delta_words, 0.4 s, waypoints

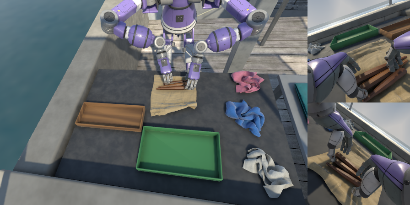R 13 799 673, 7 100 -3, 18 -5 -98, 35, tips 15 22 124, 21 72 125, 4 72 125, -13 73 121. L 120 805 629, -28 96 2, 5 0 100, 58, tips 15 -10 124, 21 -83 125, 4 -84 125, -13 -84 122. Base. Camera 1647, -9 85 52, 99 11 0

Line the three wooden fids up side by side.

R right 7 down 5 near 5 tipaway 2 ccw 1 tipleft 1 open 1t500500500i500499500m500500500r500500500 L left 2 down 17 near 1 tipleft 3 open 1t500500500i500501500m500500500r500500500
